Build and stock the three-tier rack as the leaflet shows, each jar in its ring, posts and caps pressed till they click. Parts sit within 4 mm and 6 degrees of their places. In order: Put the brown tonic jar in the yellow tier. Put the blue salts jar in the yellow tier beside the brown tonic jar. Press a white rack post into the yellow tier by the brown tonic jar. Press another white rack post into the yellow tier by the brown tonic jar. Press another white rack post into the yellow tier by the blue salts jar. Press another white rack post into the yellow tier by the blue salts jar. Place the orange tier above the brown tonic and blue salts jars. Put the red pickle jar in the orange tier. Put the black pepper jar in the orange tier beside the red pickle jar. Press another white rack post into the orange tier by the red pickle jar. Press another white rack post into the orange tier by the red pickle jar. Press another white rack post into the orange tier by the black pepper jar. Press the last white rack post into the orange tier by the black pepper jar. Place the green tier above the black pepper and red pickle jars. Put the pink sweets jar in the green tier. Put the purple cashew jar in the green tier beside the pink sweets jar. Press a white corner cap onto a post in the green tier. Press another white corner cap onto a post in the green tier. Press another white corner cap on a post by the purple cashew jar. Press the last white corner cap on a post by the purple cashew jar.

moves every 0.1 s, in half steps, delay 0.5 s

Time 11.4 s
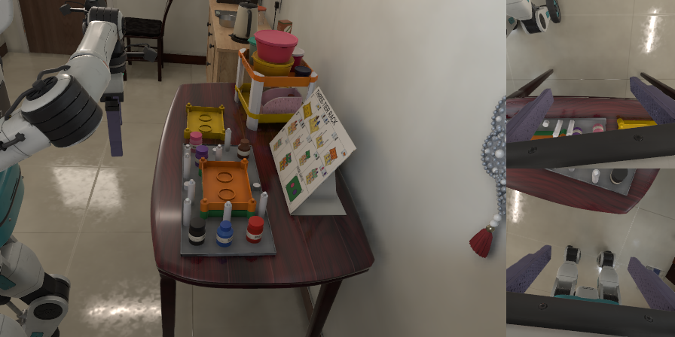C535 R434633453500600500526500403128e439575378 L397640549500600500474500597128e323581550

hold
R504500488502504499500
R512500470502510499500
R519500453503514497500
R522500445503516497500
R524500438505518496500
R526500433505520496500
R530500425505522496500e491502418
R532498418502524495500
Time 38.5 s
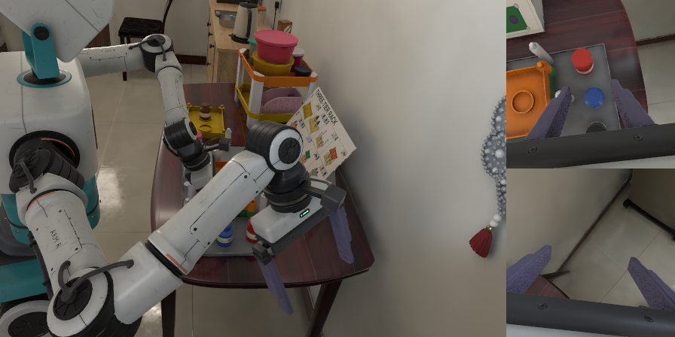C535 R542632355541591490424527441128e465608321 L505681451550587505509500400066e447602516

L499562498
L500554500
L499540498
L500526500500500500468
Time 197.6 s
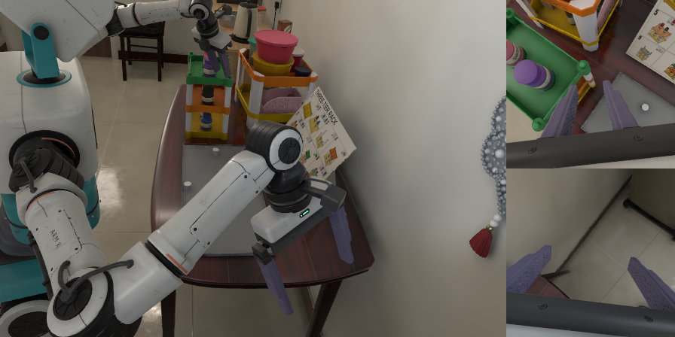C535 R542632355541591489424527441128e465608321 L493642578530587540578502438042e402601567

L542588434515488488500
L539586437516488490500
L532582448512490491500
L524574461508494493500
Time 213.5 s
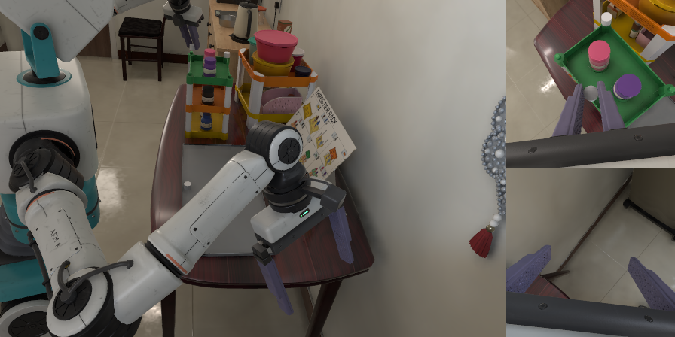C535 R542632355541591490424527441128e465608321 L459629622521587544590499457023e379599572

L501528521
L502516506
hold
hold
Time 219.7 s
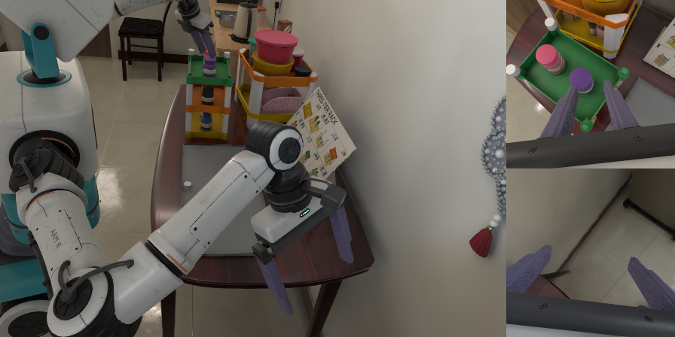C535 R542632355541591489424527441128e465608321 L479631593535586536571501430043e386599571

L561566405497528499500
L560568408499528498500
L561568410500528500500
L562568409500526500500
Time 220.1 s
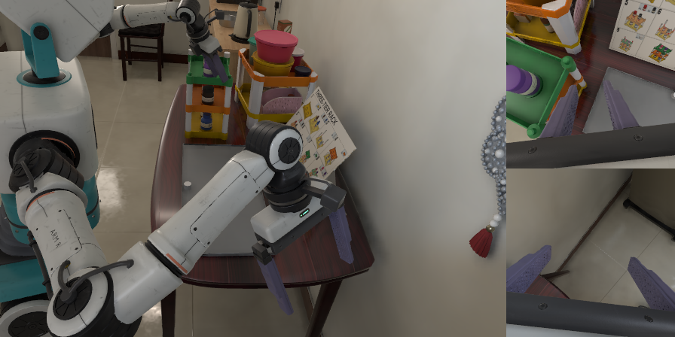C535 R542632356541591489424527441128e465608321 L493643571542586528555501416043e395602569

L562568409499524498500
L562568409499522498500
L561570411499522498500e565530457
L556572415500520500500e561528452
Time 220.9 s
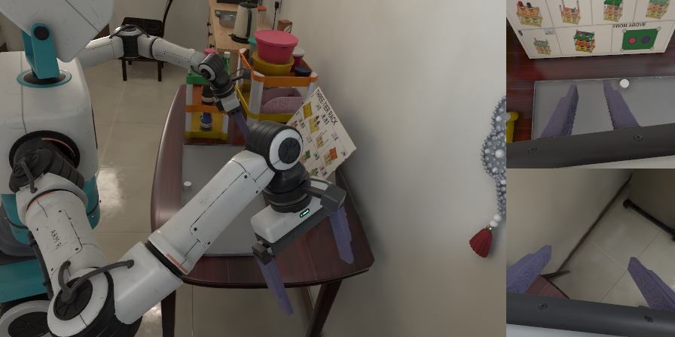C535 R542632356541591489424527441128e465608321 L520674530549587509519500402043e422614556

L502516499
hold
hold
L501500502
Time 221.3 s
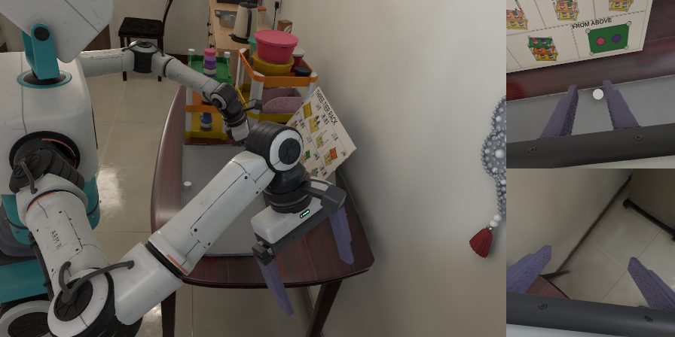C535 R542632355541591489424527441128e465609321 L529689515549587504509500400043e431621548

L501510502
L500522500
L498536501
L499548503
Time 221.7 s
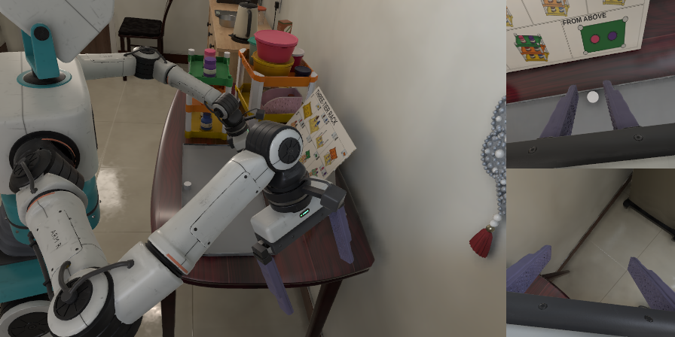C535 R542632355541591490424527441128e465609321 L529692515550586504509500400043e431622548

L501554502
L500548500
L499536498
L500524500500500500470
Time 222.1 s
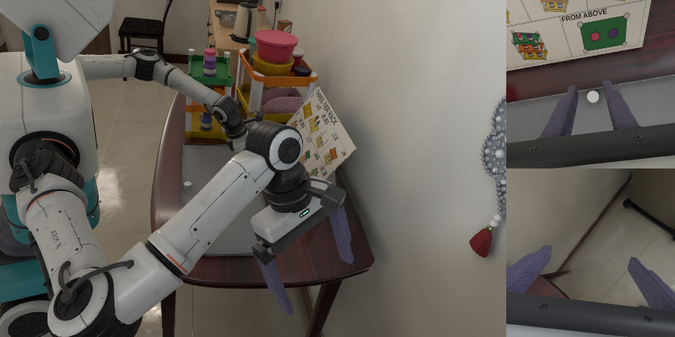C535 R542632355541591490424527441128e465609321 L529697515550586504509500400043e431625547

L500512500
L500504500
hold
hold
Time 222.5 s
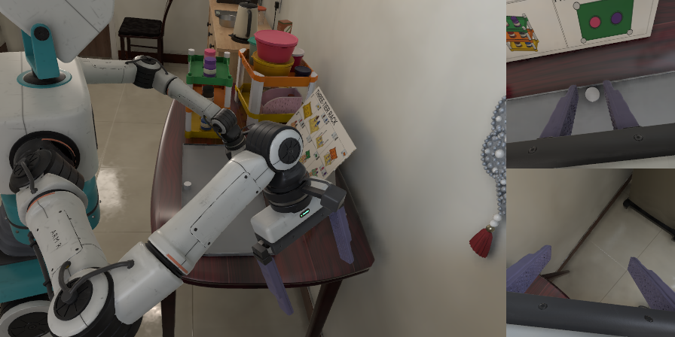C535 R542632355541591489424527441128e465609321 L529707515550587504509500400043e431630546

hold
L500498500
L500488500
L499472503
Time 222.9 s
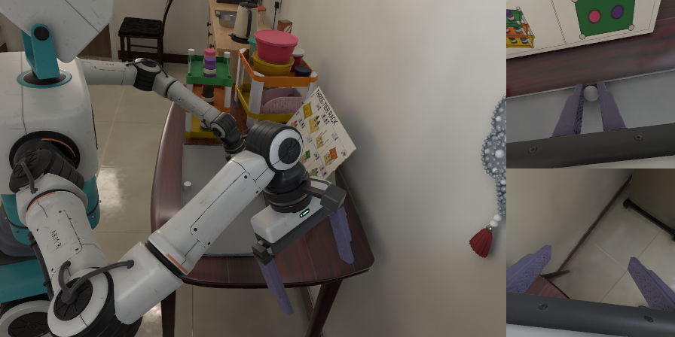C535 R542632355541591490424527441128e465609321 L529708515550587504509500400023e431631545

L495450510
L491432522
L483420547501498502500e473450536
L473414565501496502500
L469414577501494502500
L466416583500494500500
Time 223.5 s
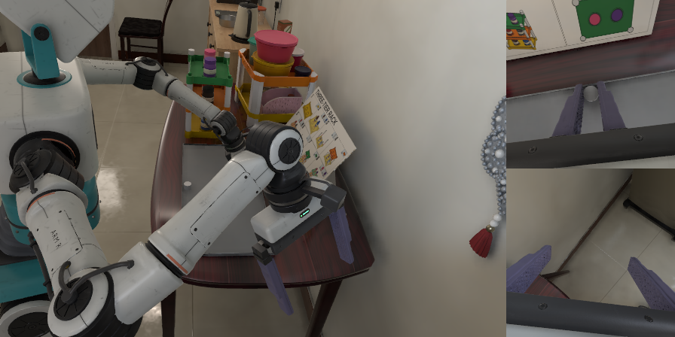C535 R542632355541591490424527441128e465609321 L529704515550586504509500400023e430628547

L466418583500494500500
L465418585500494500500
L465418585501494502500
L466418583501494502500
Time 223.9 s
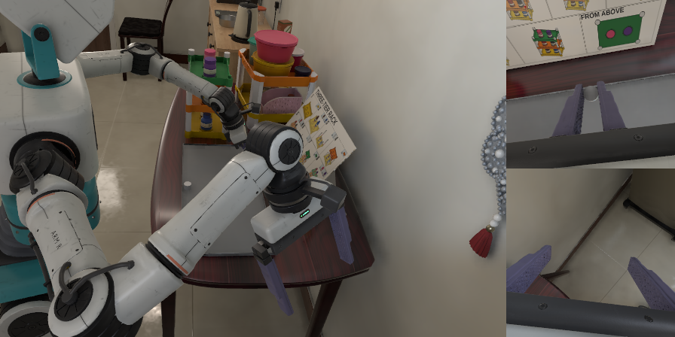C535 R542632355541591490424527441128e465609321 L525686527550586506511500401023e422618556

L466418583500492500500
L465418585500492500500
L466420587500494500500
L465426590501494502500e475472507
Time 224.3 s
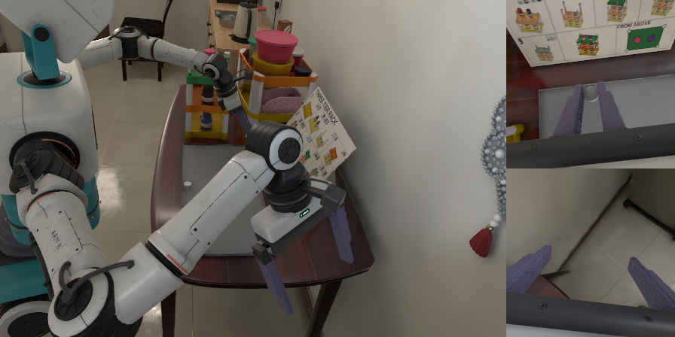C535 R542632355541591490424527441128e465609321 L517668545550586508515500401023e411611564

L463438597501494502500e472474506
L462450599500494500500
L464474594
L472494581502496499500
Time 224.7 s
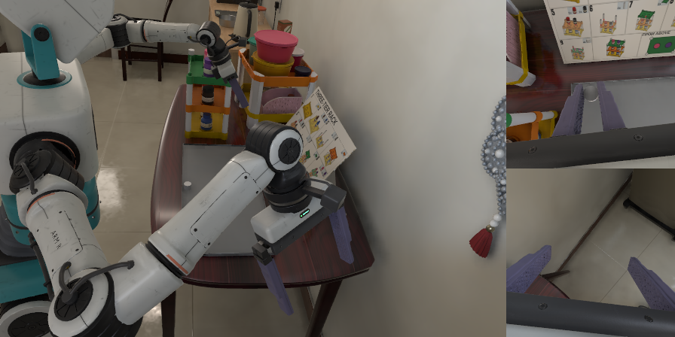C535 R542632355541591490424527441128e465609321 L510650564549586510520500402023e402605567

L483512553
L492518524
L496514508
hold
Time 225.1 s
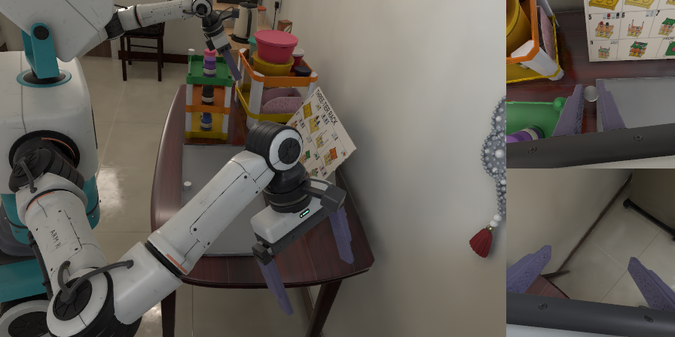C535 R542632355541591490424527441128e465608321 L502637585549587512524500403023e397601568

hold
L500500500
hold
L500504500
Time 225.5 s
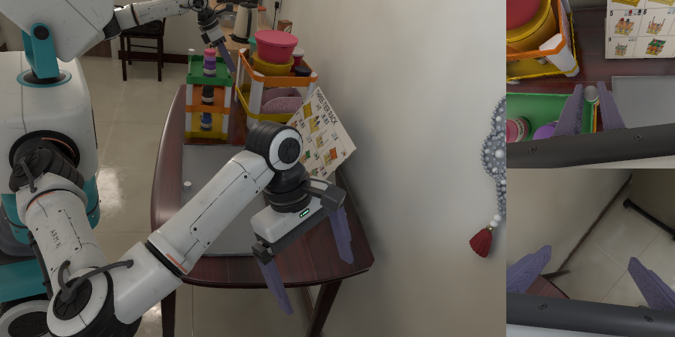C535 R542632355541591490424527441128e465608321 L498639595549586513525500403023e396603569

L500510500
L500512500
L500512500
L499512498
L499512498
L500512500
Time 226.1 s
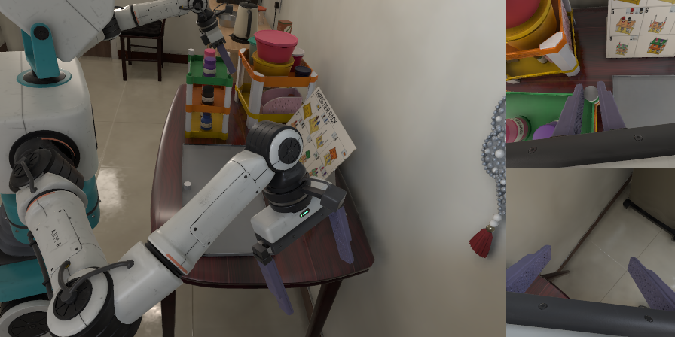C535 R542632355541591490424527441128e465608321 L498640595549586513526500403023e395603569

L500512500
L500510500
L500512500
L500516500
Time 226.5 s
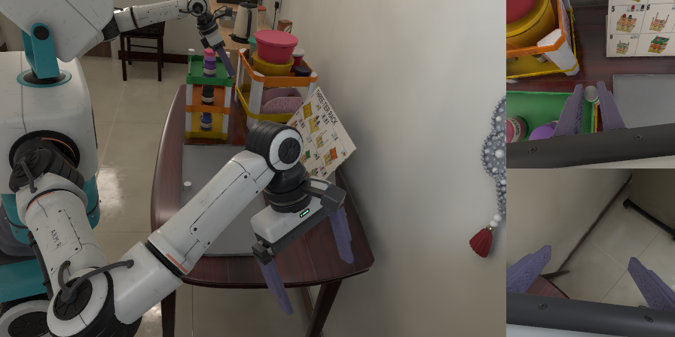C535 R542632355541591490424527441128e465608321 L498643595549586513526500403023e395604570

L500522500499500503500
L500526500
L498530501
L498534501
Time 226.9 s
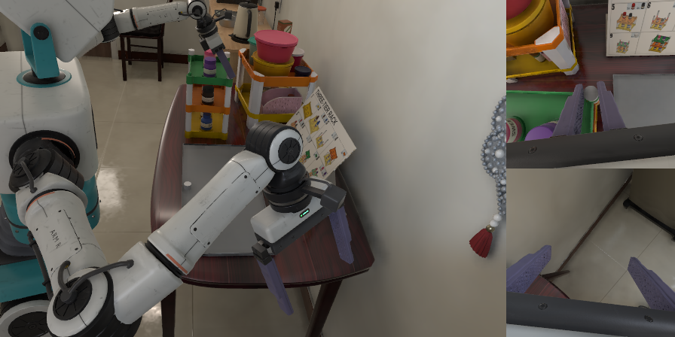C535 R542632355541591490424527441128e465608321 L498644595549586513526500403023e394605570

L498540501
L501504502499500503500
L501504502498500505500
hold
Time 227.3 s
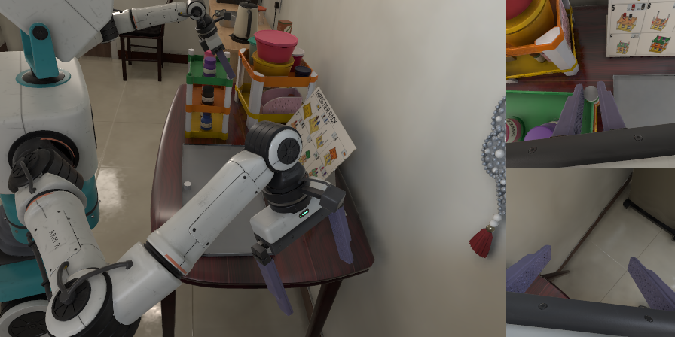C535 R542632355541591490424528441128e465608321 L498645595550586514526500403023e394606570

hold
hold
hold
L500504500499500503515
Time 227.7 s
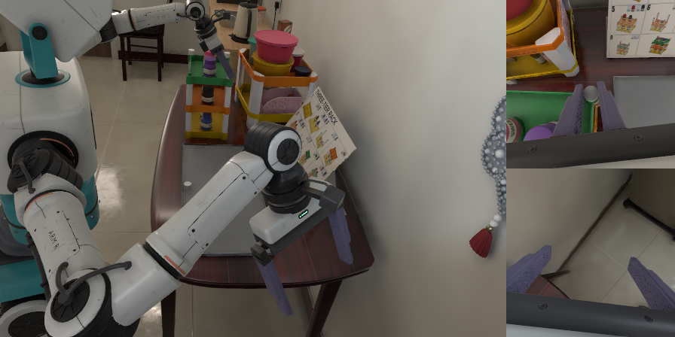C535 R542632355541591490424527441128e465609321 L498645595550586513526500403023e394606570

hold
hold
L497504499501500502500
hold
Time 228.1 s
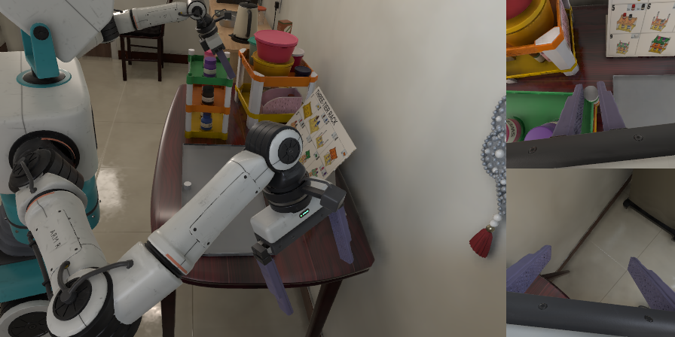C535 R542632355541591490424527441128e465608321 L498645595549586513526500403023e394606570

L500498500
L500492500
L500480500
L499466496500500500504
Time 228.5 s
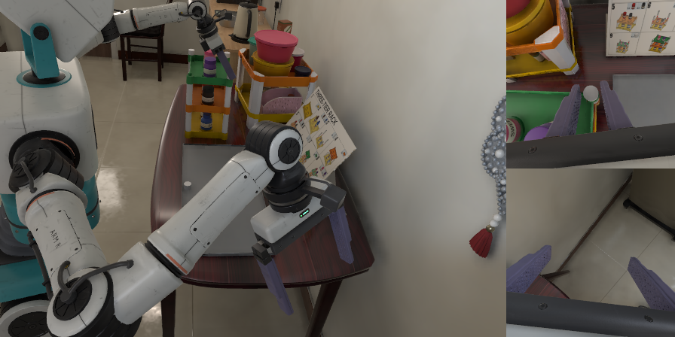C535 R542632356541591489424527441128e465608321 L498645595549586513526500403038e394606570

L494456489
L483462470
L467478440
L454500415
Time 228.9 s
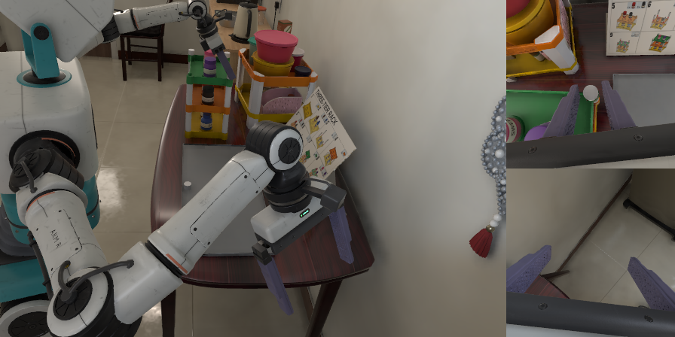C535 R542632356541591489424527441128e465608321 L498643595548587513526500403038e395605570

L450520399499502503500
L454538391498506507500
L462554390497508510500
L469564392495508510500e496508501
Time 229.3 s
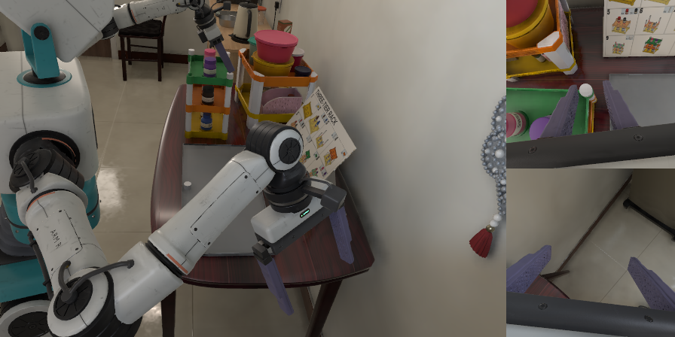C535 R542632355541591489424527441128e465608321 L494636587548586513526500403042e391602570

L473572393495510510500e506506500
L479576395495512510500
L481580396495510510500
L482580400496510512500
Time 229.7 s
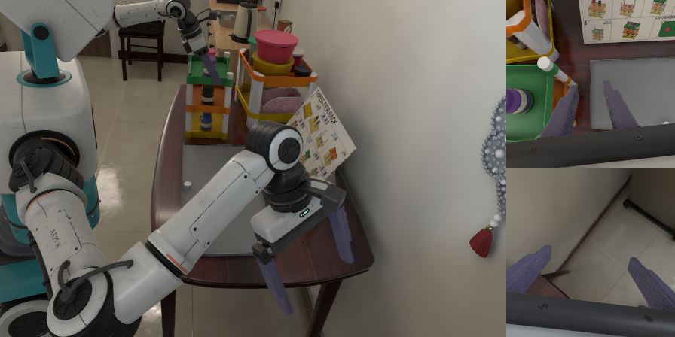C535 R542632355541591490424527441128e465608321 L484643565546588512523501403042e383605572

L481580401497510510500
L479582403496508508500
L480582405498506507500
L481578413498504505500e552524485
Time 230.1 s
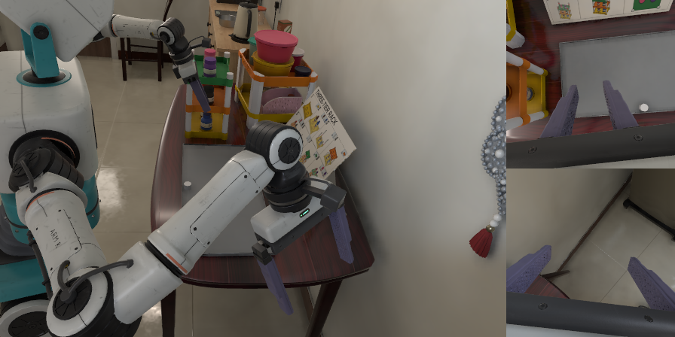C535 R542632355541591489424527441128e465608321 L479659542540591507516501401042e386607572

Re500502500 L483572425e545524483
L489560447
L494544472
L498526488
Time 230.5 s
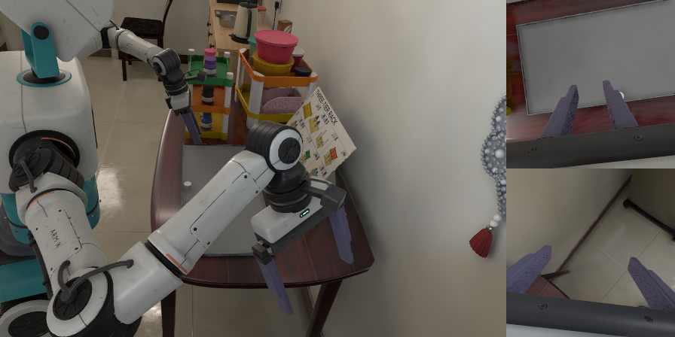C535 R542632356541591489424527441128e465608321 L474677521534594504510500401042e397613570

L499510496
hold
hold
L500510500
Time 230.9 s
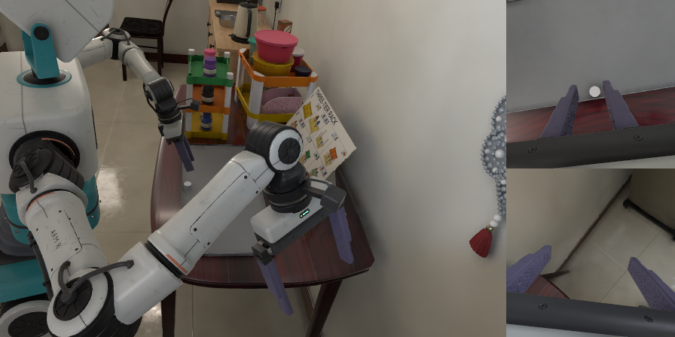C535 R542632355541591489424527441128e465608321 L472691509534594503510500400042e405618567

L500522500
L499538503502502499500
L499550503
L498556501
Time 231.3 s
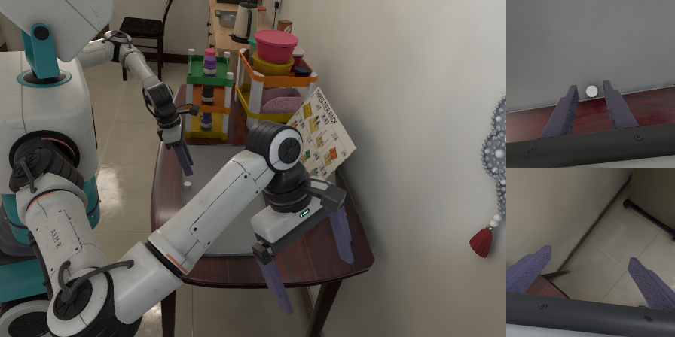C535 R542632355541591490424527441128e465608321 L472692508534594503509499400042e405619567

L500550500
L500538500
L501526502500500500470e500506500
hold
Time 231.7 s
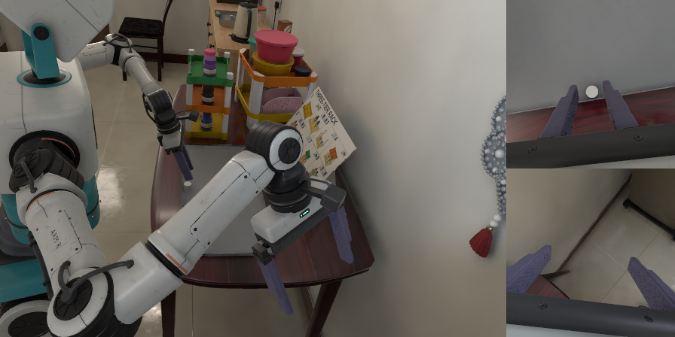C535 R542632355541591490424527441128e465608321 L471700508534594503509500400042e405623566

L500502500
hold
hold
hold
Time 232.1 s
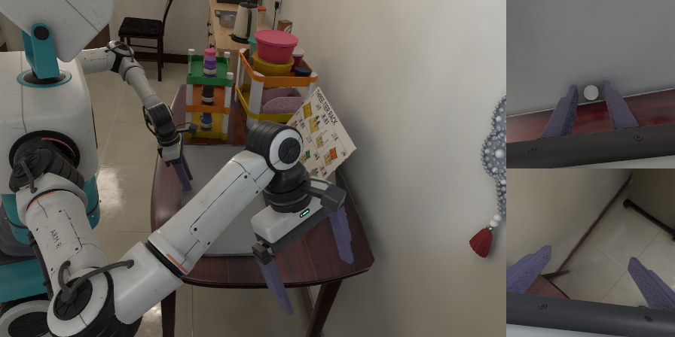C535 R542632356541591490424527441128e465608321 L471709509534594503509500400042e405627565

L500498500
L500488500
L501472502
L498448507
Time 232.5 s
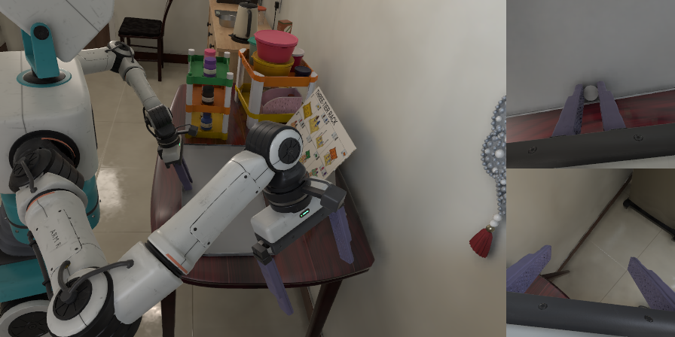C535 R542632355541591489424527441128e465608321 L471709509534594503509500400023e405627565

L496428518500500500500
L496414542
L494410566500498500500
Re500500500 L491412580500496500500e431452521
L491416584500494500500
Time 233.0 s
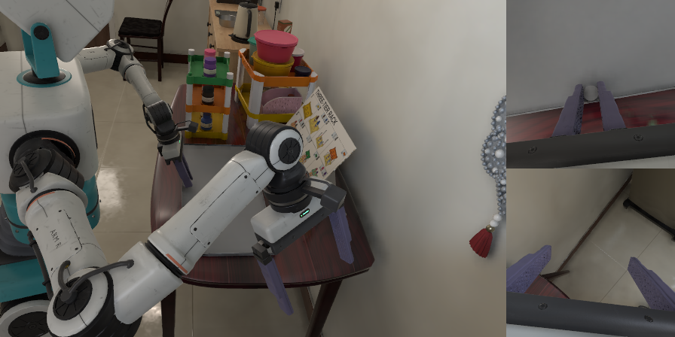C535 R542632355541591489424527441128e465608321 L471702509534594503509500400023e404624566

L491418586501494502500
L490418589501494502500
L490418589500492500500
L490418589502492499500
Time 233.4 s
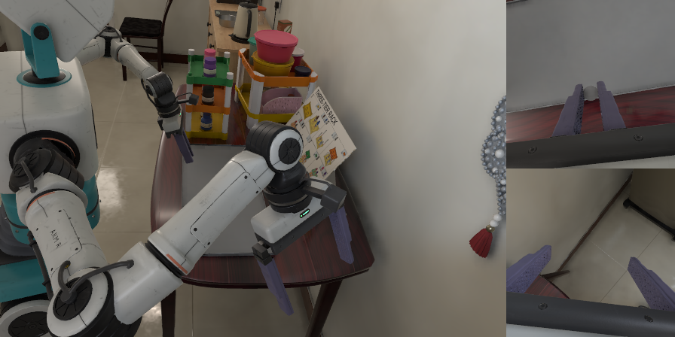C535 R542632356541591490424527441128e465608321 L470683522535594503510500400023e392614571

L491420591503492501500
L491424591501492502500
L490426593500492500500
L489430598502492499500e489482498
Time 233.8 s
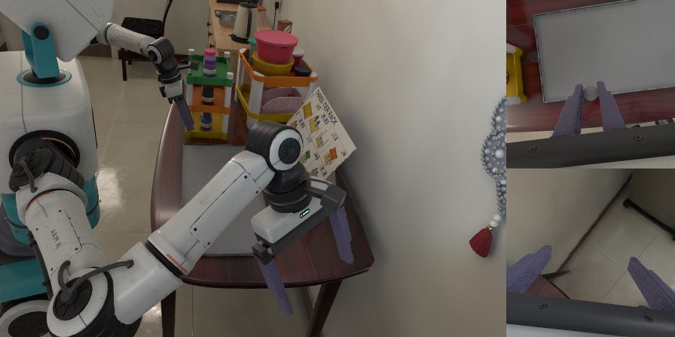C535 R542632355541591490424527441128e465608321 L468665541534594504515499401023e379609573

L489440602503492501500e495482498
L488454607503494501500e499488498
L487476598502496499500
L488496583502496499500
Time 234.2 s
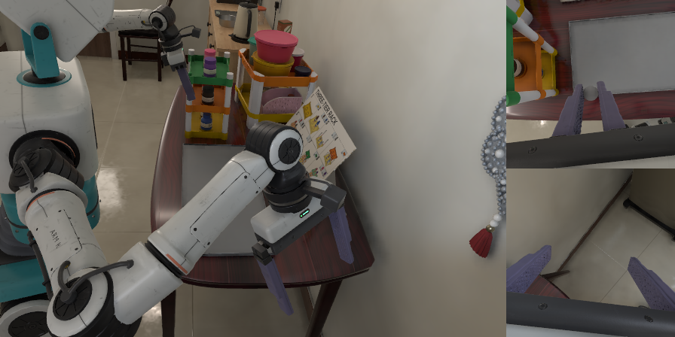C535 R542632355541591490424527441128e465608321 L466647562534594506520499402023e373606573

L492512554
L496520525
L499514509
hold
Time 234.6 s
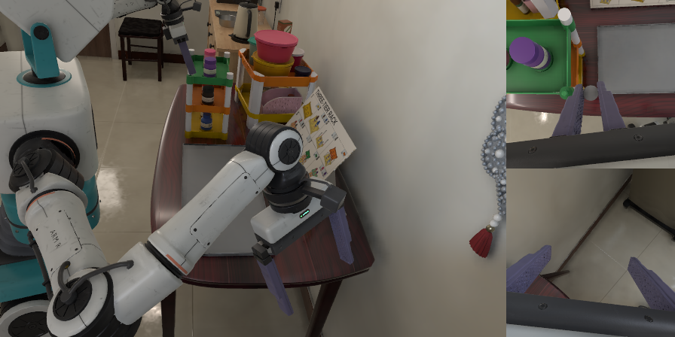C535 R542632355541591490424527441128e465608321 L463637584534594508524499403023e372604573

hold
hold
L499504498
L499508498
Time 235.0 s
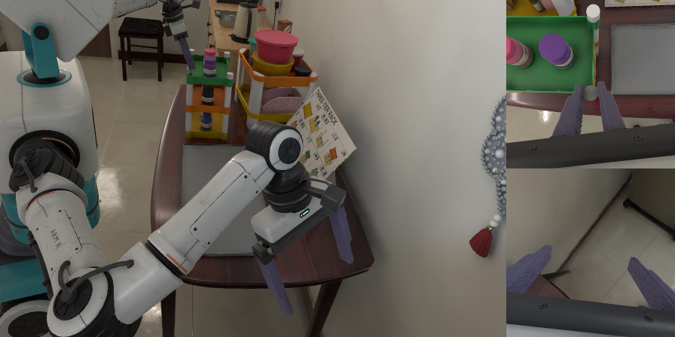C535 R542632355541591490424527441128e465608321 L462640591533594509525500403023e371605573

L499510498
L499512498
L499512498
L500512500
L500512500
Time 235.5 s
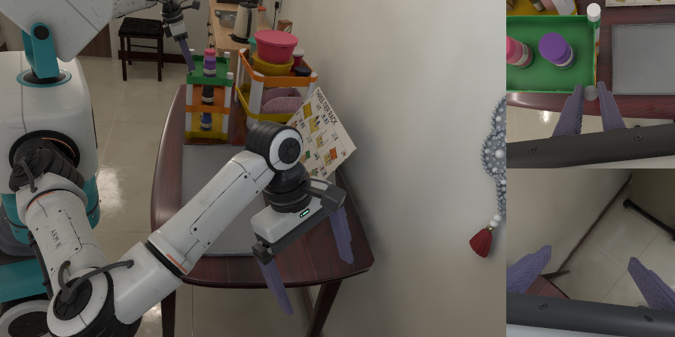C535 R542632355541591490424527441128e465608321 L462641591533594509525500403023e371605573

L500510500
L500510500
L500512500
L500514500
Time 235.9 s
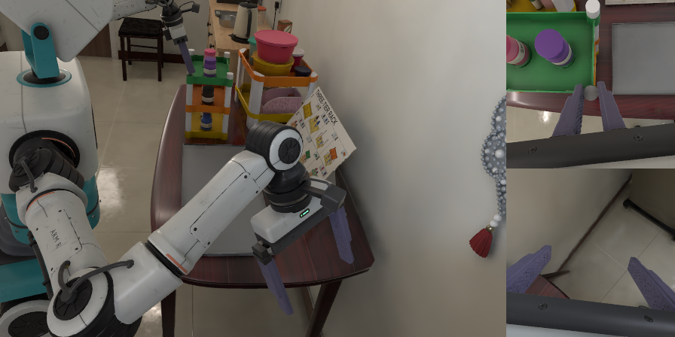C535 R542632355541591490424527441128e465608321 L462643591533594509525500403023e370606573

L500520500
L500524500
L500528500
L500532500
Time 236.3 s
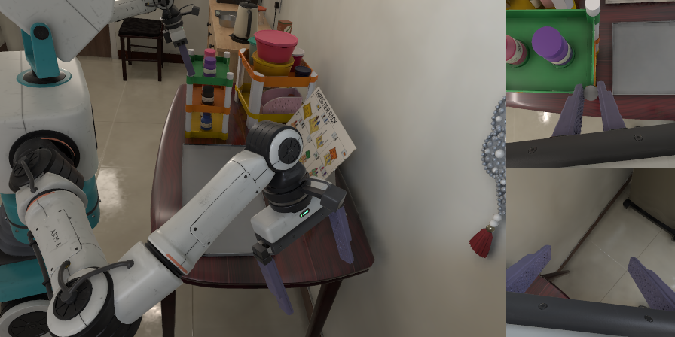C535 R542632355541591490424527441128e465608321 L462645591534594509525500403023e369606573

L501502502498500501500
L501502502497500503500
hold
hold
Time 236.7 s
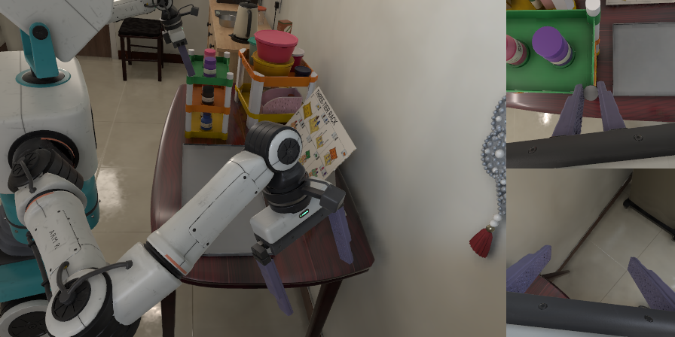C535 R542632355541591490424528441128e465608321 L462645591535593510526501403023e369607573

hold
hold
L499504498501500502515
hold
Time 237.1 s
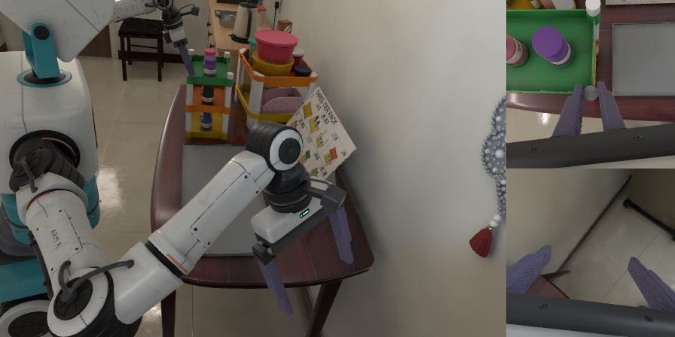C535 R542632355541591489424527441128e465608321 L462645591534594509526500403023e369607573

L499504498499500503500
hold
hold
L500500500
L500496500
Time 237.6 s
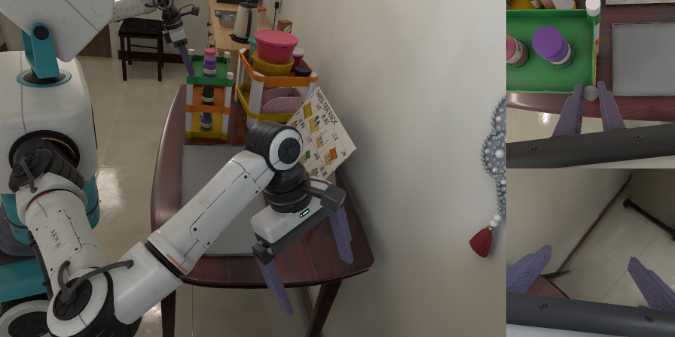C535 R542632355541591490424527441128e465608321 L462645591534594510526501403023e369607573

L500488500
L500478500
L500460500
L500440500
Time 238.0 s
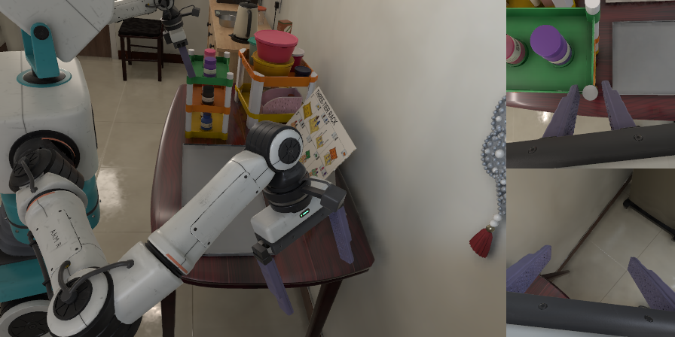C535 R542632356541591489424527441128e465608321 L462646591533594509526500403038e370607573

L500428500
L500426500
L502428499
L502436499
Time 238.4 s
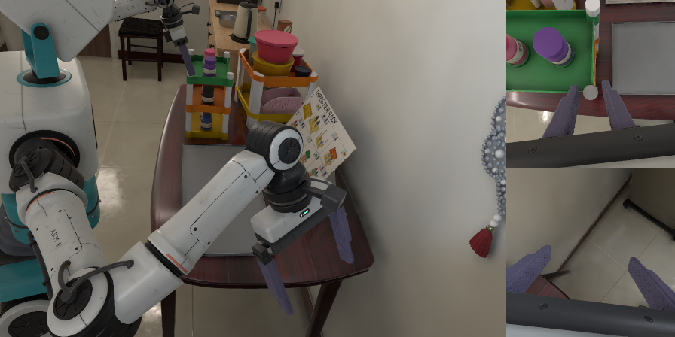C535 R542632355541591489424527441128e465608321 L462642591533594509526500403038e371605573

L500454500
L498472501
L501488502
L501496502
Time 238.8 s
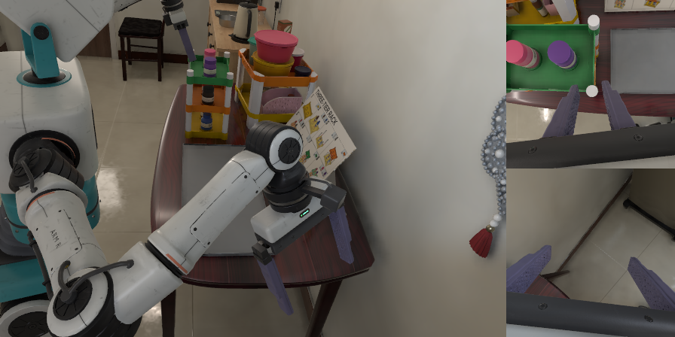C535 R542632355541591489424527441128e465608321 L462626591533594509526500403038e377600572

hold
hold
hold
hold
